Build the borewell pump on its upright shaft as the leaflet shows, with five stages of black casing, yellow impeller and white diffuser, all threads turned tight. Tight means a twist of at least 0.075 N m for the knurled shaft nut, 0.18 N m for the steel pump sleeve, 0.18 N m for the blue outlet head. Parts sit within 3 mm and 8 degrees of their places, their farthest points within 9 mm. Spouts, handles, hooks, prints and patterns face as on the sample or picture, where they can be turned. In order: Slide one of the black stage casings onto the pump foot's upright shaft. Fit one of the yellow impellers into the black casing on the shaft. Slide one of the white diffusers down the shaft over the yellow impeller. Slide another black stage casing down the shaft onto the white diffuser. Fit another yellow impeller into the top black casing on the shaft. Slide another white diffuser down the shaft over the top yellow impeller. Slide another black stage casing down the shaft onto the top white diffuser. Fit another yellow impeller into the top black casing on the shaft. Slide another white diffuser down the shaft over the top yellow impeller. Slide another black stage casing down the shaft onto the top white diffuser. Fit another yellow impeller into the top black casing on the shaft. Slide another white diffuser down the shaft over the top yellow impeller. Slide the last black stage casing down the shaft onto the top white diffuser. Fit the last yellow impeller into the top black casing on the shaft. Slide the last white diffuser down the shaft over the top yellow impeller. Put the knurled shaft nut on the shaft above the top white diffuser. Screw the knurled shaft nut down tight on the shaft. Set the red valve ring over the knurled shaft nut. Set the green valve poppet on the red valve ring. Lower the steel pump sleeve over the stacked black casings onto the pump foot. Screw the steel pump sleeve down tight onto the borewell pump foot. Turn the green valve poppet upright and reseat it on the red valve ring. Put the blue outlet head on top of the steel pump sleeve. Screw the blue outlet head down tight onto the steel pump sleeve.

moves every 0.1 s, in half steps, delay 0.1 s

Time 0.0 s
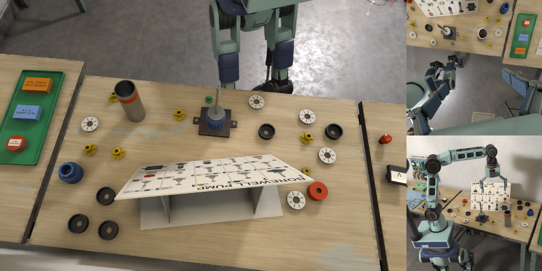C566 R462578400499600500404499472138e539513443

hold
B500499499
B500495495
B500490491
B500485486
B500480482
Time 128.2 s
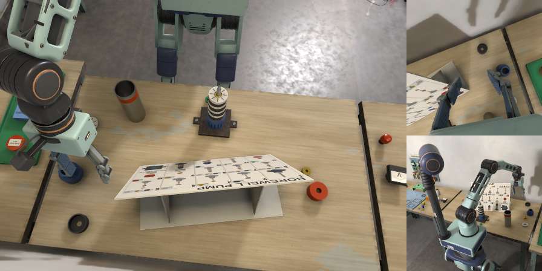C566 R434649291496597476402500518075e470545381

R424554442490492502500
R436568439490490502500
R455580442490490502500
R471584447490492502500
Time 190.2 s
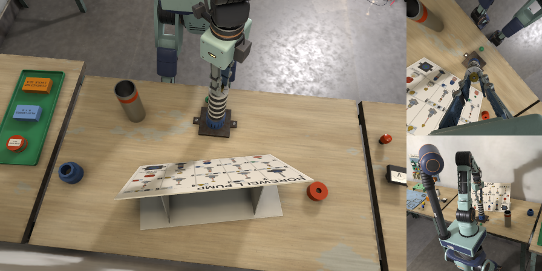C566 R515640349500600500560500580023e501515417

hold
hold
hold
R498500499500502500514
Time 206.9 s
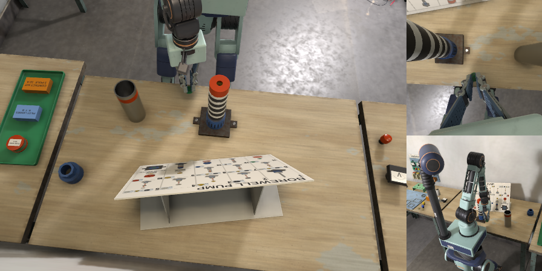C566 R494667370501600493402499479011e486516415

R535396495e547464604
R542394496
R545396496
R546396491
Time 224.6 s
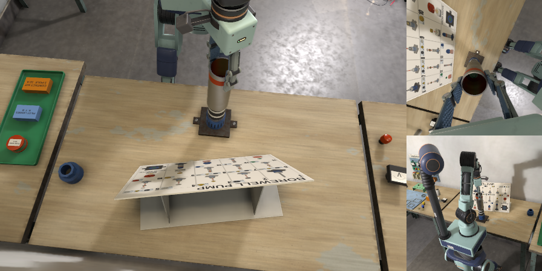C566 R515629349500600500434500575058e491514420

R499514502501390498500e475506487
R499514502501390498500e470508486
R497512500500392500500e472508487
R499512502500392500500
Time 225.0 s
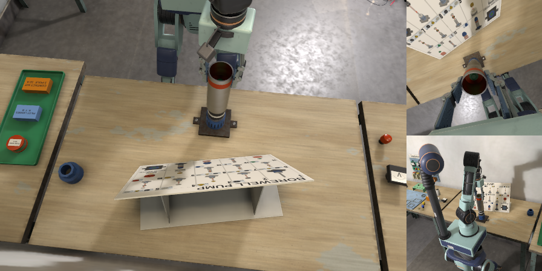C566 R515633349500600500400500503058e485516417

R497512500501388498500
R497514500501390498500
R497514500501390498500e455520479
R500514500500388500500e449524476
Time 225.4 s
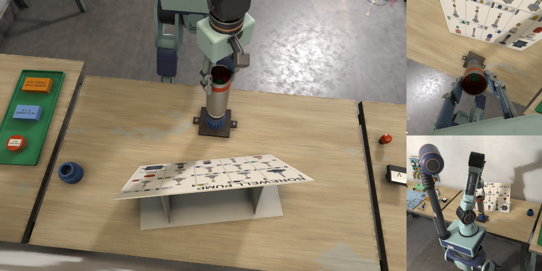C566 R515637349500600500431500428058e478519413

R498512499500390500500
R498512499501392498500
R498514499501390498500
R498514499500392500500
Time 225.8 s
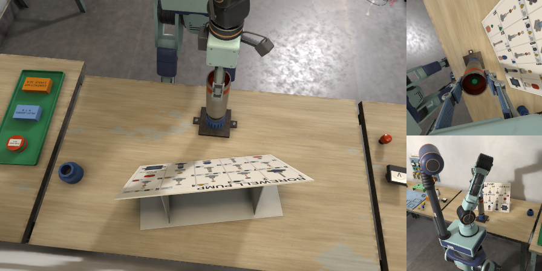C566 R515640349500600500507500400058e467525407

R498512499500392500500e448542472
R497514497501390498500
R498514499501390498500
R498514499501392498500
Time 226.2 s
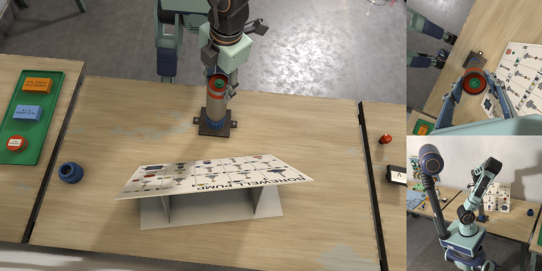C566 R515643349500600500578500438058e456535401

R500512497500398500500
R498512499500438500500
R498510499500478500500
hold
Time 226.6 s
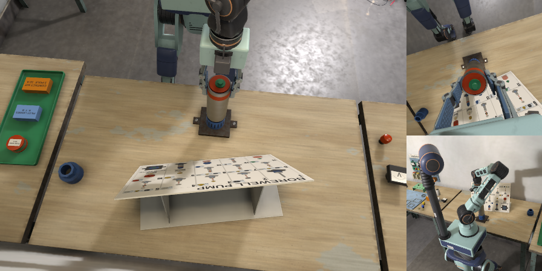C566 R515645349500600500600500492058e451541398

hold
R495500496499548502500
R495500496499594502500e533466514
R494500498499612502500
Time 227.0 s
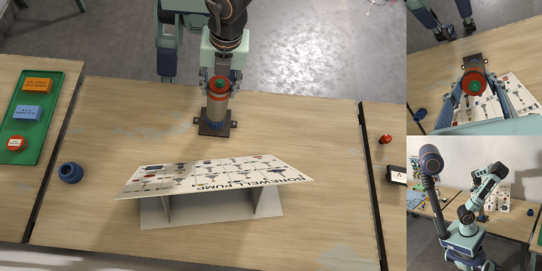C566 R515645349500600500596500471058e454538399

R494500498499612502500
R496500499499614502500
R496500499499614504500
R496500499499612504500e553464515
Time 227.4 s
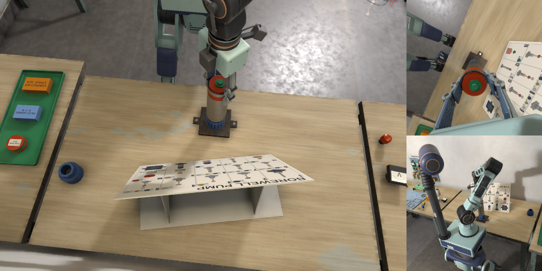C566 R515646349501600500542500409058e464529404

R496498499500612503500
R497498500500616503500
R497498500500614503500
R497498500500612503500
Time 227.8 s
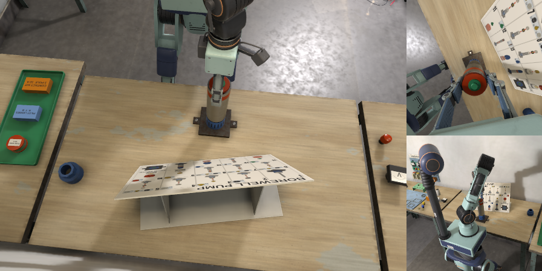C566 R515646349501600500462500407058e474523407

R497498500500614503500
R500498500500616503500e538486508
R500498500500614503500
R500498500499614502500
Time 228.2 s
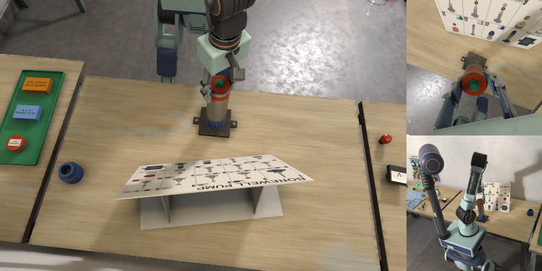C566 R515646349501600500406501466058e482520409

R500498500499610502500
R501496498500612503500
R501496498500610503500
R501496498500610503500
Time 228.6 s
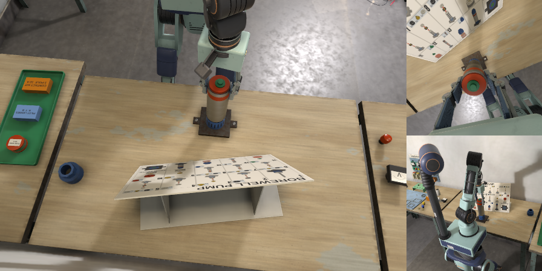C566 R515646349501600500412501547058e489518410

R503496497500610503500
R503496497500610503500e518500500
R503496497502612504500
R503496497502612501500
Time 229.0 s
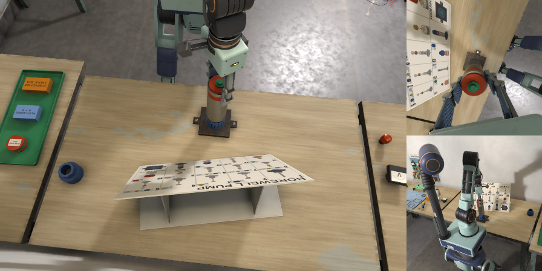C566 R515646349501600499475501597058e494517411

R501496496502604501500
R501496496502564501500
hold
R503496497501504498500
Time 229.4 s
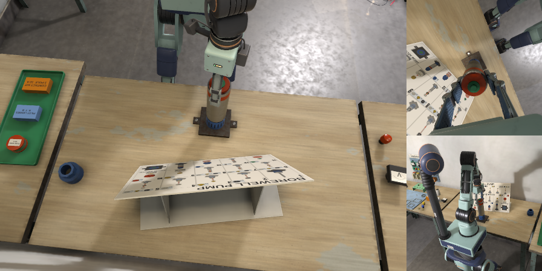C566 R515646349500600500534500594058e497517412

R503496497501500498500
hold
R503498497501496498514
hold
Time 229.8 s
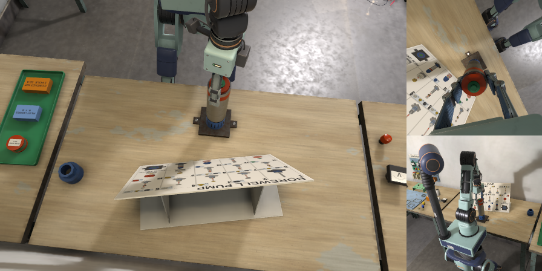C566 R515646349500600500535500594058e497517412

hold
R499502502
R499502502500492500500
R499500502500454500500
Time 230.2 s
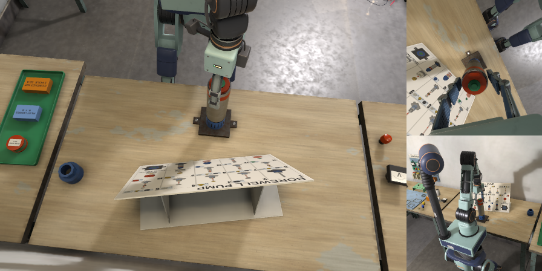C566 R515646349500600500533500594072e496517411

R499500502500412500500
R500500500500394500500
R500500500500388500500e475504495
R500500500500390500500
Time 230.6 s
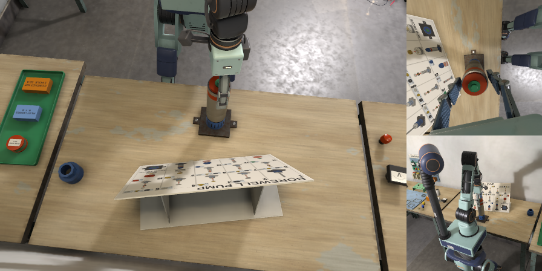C566 R515646349500600500470500595072e493517411

R497500500501390498500
R499502502501388498500
R500500500500390500500
R500500500500390500500e471508494
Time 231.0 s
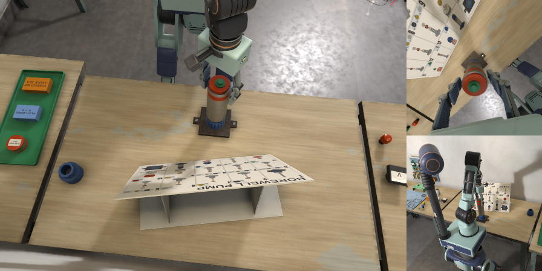C566 R515646349500600500410500543072e488518410

R500500500500388500500
R497500500500390500500
R499500502500390500500e465512489
R500502500503390500500
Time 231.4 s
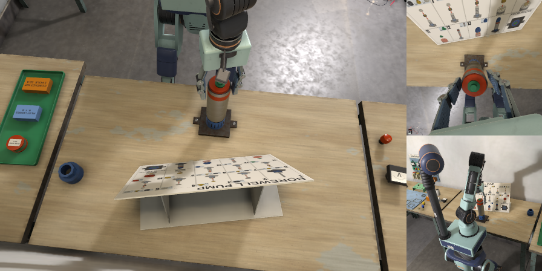C566 R515646349500600499408500462072e481520408

R498502499503390500500
R500500500500390500500
R500500503500392500500e455520491
R499500502501388498500
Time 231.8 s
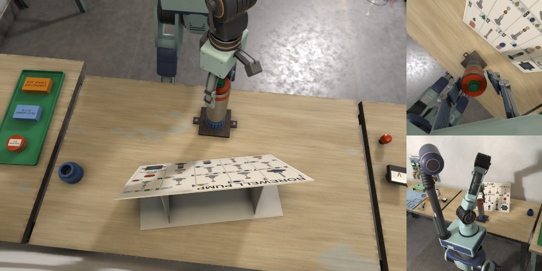C566 R515646349500600500467500406072e472524406

R498500499501390498500
R500500500500390500500
R502502501500392500500
R499502502501390498500e448540481
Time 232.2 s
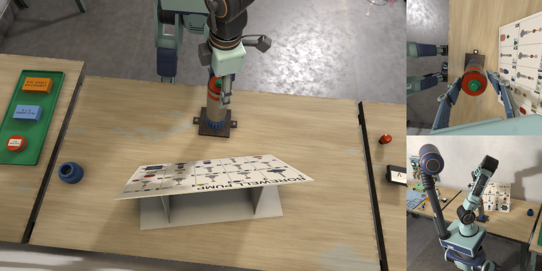C566 R515646349500600500547500412072e462530403

R497502500501390498500
R498500499500392500500
R502500501500392500500e458546481
R502500501503388500500
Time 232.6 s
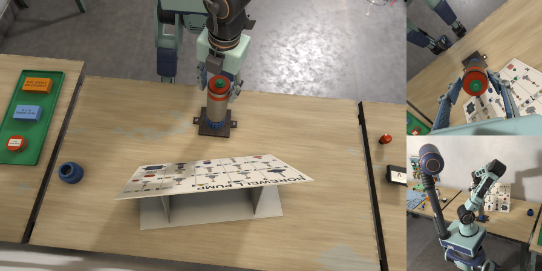C566 R515646349500600500597500475072e451540399

R497502500503398500500
R500502500500436500500
hold
R500500500500498500500
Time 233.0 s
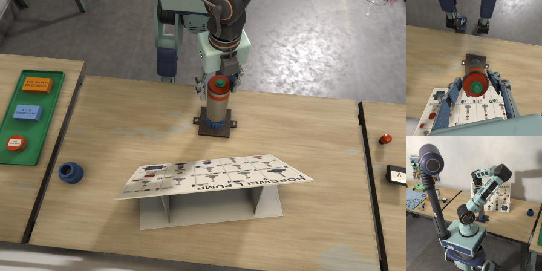C566 R515646349500600500594500534072e447546396

R500500500
R500500500500500500482
hold
hold
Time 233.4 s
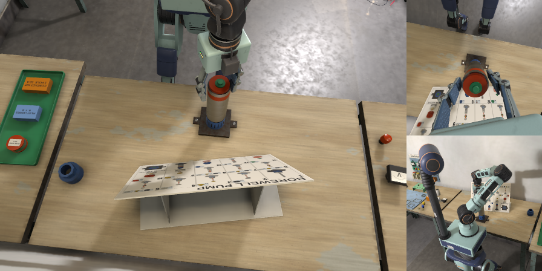C566 R515646349500600500594500534065e447546396

hold
hold
hold
R497500497500508500494
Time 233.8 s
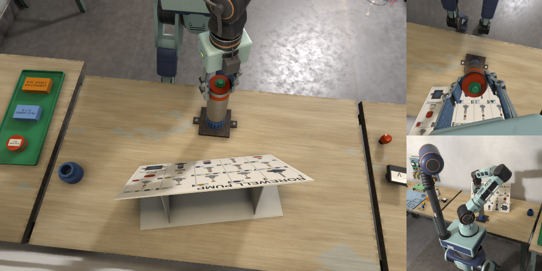C566 R515646349500600500594500534059e447546396

R497500497500548500500
R497500497499590502500e525466513
R497500497499608502500
R496500499499612502500
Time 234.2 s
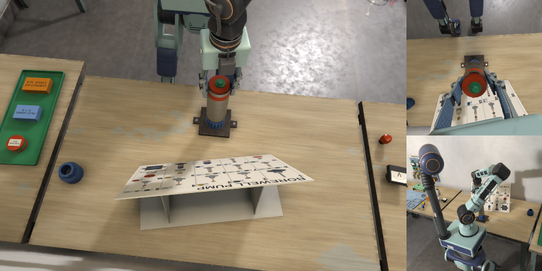C566 R515646350501600500600499491059e451540398

R496500499499612502500
R496500499499612502500
R496500499499612504500
R496498499499612504500e548464517
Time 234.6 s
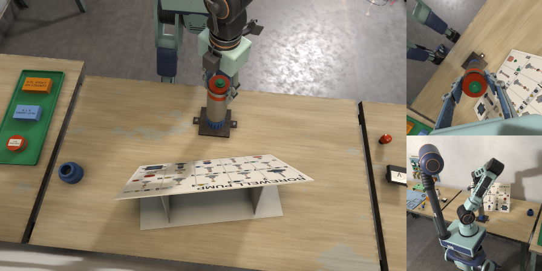C566 R516646349501600500561499420059e462530403

R496498499500612503500
R494498501500612503500
R494498501500612503500
R494498501500614503500
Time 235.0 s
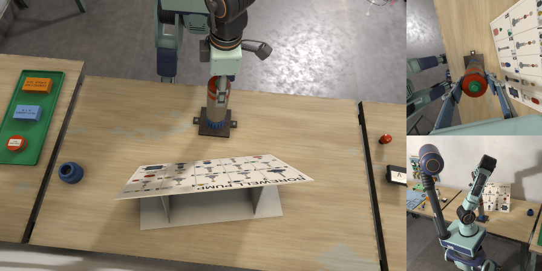C566 R516646349501600500483500401059e472524406

R494498501500612503500
R496498502500614503500e539482512
R496498502500612503500
R496498502500610503500
